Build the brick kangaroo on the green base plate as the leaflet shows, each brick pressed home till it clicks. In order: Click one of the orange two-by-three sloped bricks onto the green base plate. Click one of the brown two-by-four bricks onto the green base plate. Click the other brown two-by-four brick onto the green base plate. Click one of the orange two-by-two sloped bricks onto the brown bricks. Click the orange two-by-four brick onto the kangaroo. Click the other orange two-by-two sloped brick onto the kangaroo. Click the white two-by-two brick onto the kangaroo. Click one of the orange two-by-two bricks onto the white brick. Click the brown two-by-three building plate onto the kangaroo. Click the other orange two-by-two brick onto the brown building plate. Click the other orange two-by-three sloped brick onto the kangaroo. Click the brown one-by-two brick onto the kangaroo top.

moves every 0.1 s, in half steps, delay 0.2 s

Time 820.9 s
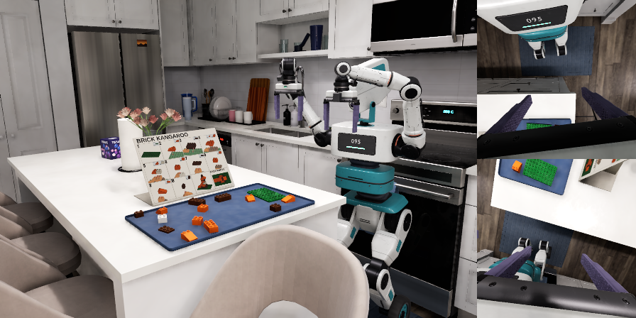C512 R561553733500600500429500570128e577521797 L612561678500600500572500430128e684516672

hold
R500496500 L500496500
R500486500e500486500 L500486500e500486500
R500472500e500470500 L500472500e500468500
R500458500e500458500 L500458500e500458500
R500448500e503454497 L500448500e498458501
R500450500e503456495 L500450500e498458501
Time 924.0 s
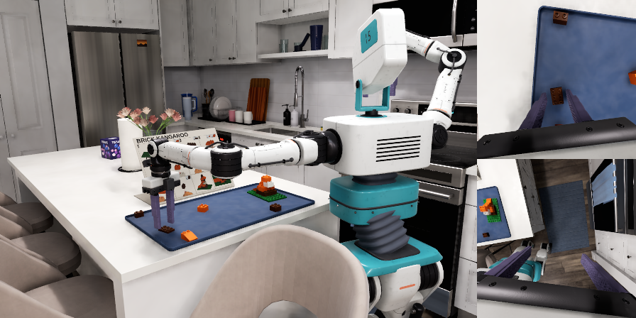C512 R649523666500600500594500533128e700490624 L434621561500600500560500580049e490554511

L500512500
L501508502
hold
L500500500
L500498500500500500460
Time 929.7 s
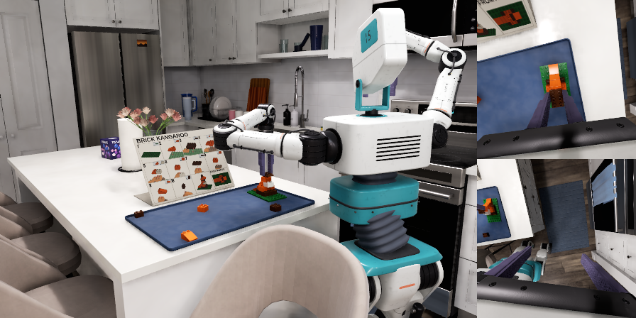C512 R649523666500600500594500533128e701490624 L528602649500600500584500554031e488550587

L500516500
L500522500
L500526500
hold
hold
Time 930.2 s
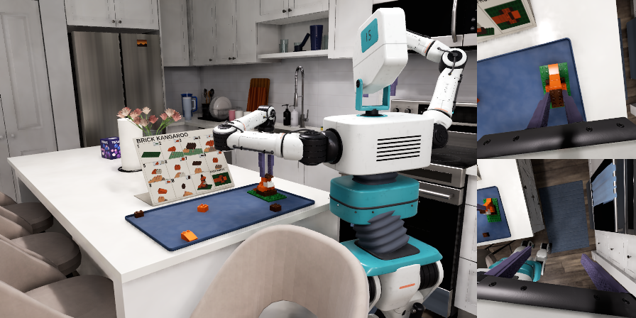C512 R649523665500600500594500533128e701490624 L528603649500600501584500554031e487550587

hold
L500512500500500500500
L500502500500500500513
L500500500
hold
hold
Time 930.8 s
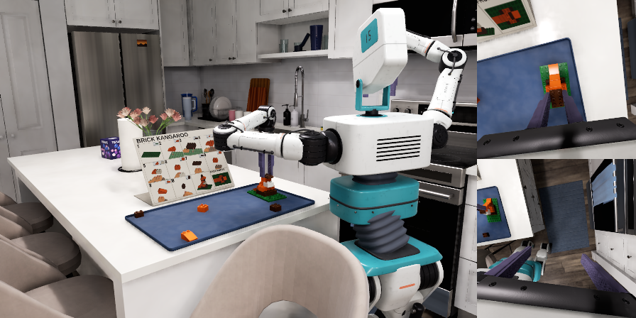C512 R649523666500600500594500533128e701490624 L528603649500600500584500554031e488550588

hold
hold
L500498500
L500490500
L500482500
L498478501
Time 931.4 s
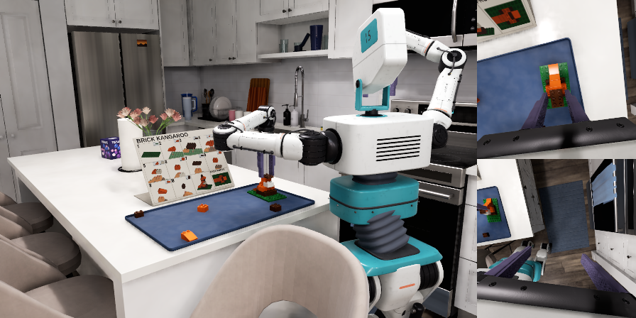C512 R649523666500600500594500533128e701490624 L528603649500600500584500554044e488550587

L495480497500498500506
L481488487500494500500
L463496474500490500500
L442500459500484500500
L424504450500480500500
